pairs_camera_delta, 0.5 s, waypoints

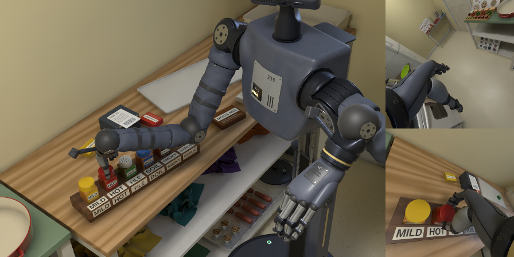R -289 137 1698, 7 79 61, -34 -56 76, 44, tips 16 16 124, 23 75 125, 6 75 125, -10 43 56, -22 42 51. L 218 175 1021, 6 79 61, 85 -36 38, 96, tips 15 12 123, 21 -106 124, 4 -106 125, -13 -107 122, -28 -104 102. Base. Camera 1238, -6 -79 -61

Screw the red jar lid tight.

R: position x=-1 y=-2 z=-1 rotation rx=-0.3 ry=-4.7 rz=-3.7 grip=+10 thumb thumb_x=-1 thumb_y=-6 thumb_z=+0 index index_x=+0 index_y=+5 index_z=+0 middle middle_x=+0 middle_y=+5 middle_z=+0 ring ring_x=+0 ring_y=+0 ring_z=+0 little little_x=+0 little_y=+0 little_z=+0 | L: position x=-1 y=+0 z=+0 | base forward=+0 left=+0 turn_left=+0.0
